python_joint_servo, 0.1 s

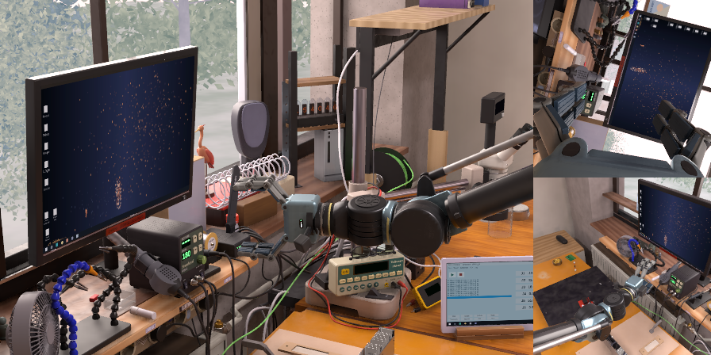R joints -53 5 118 79 9 8, 706 647 207, 48 88 -4, -2 5 100, 120. Camera -889 1029 741, 93 -26 -27, -27 -96 -1
arm.servo_j([-0.917, 0.092, 2.058, 1.378, 0.160, 0.134])
arm.gripper.move(0.120)

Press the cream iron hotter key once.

arm.servo_j([-0.893, 0.121, 2.133, 1.636, 0.015, -0.097])
